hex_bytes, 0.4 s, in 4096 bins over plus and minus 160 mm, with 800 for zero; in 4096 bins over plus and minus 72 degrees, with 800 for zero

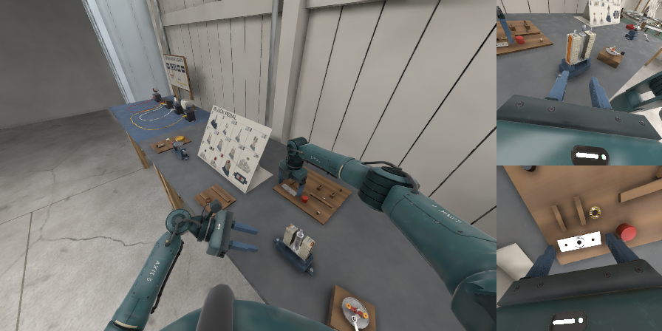R 183 519 526, 1 100 0, 60 -1 -80, 95. L 15 453 249, 94 34 -4, -5 2 -100, 40. Base. Camera 547, 0 60 80, 100 0 0

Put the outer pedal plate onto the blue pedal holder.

8037FF82C80080080023F800800800800800800A28800800800
